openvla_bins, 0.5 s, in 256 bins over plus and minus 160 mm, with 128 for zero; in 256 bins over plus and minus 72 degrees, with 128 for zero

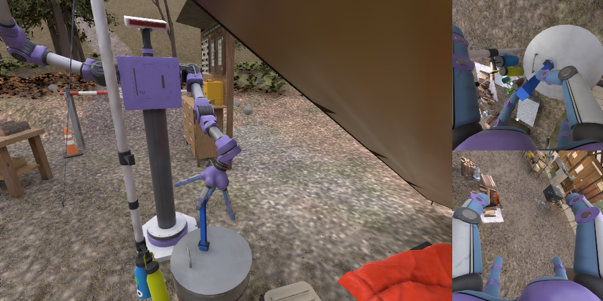R -963 -448 595, -38 72 -58, -90 -13 42, 195, tips 0 -110 179, 109 0 179, 0 109 179, -109 0 179. L -103 232 909, -43 88 21, 26 -11 96, 54, tips 0 37 179, 144 0 160, 0 -37 179, -143 0 160. Camera 1345, 1 -93 -36

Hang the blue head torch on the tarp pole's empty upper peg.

128 128 128 128 128 128 255 128 128 128 128 128 128 128 128 128 128 128 128 138 120 122 127 125 127 71 128 128 128 129 128 127 128 128 128 127 128 127
